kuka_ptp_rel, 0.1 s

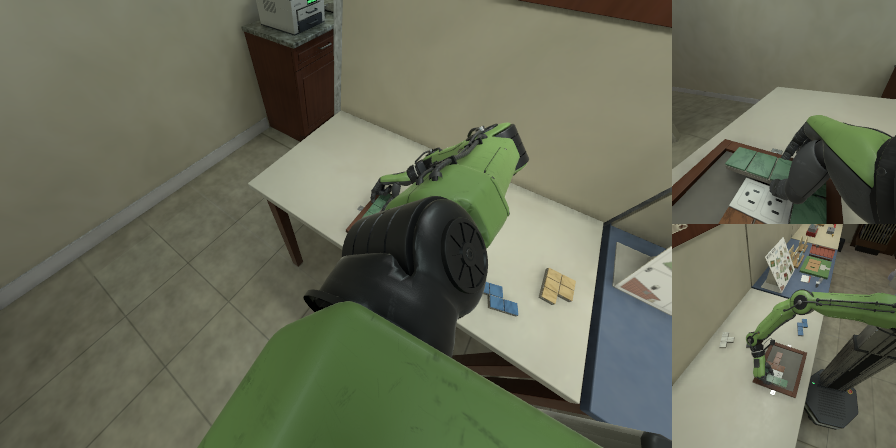R joints -53 72 54 60 95, 201 -565 41, 6 54 -84, 100 -7 3, 18, tips 16 24 124, 15 70 125, 7 45 62, -10 43 56. Torso joints 802. Base. Head -59 58. Camera 85 -60 683, 27 -46 -85, -86 -51 0

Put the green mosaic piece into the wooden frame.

PTP_REL {A1 0.03, A2 -0.05, A3 0.09, A4 -0.14, A5 -0.04}
GRIP(4.0)
SET_thumb({thumb_x -0.3, thumb_y -14.0, thumb_z 5.0})
SET_index({index_x -2.0, index_y 14.0, index_z 6.0})
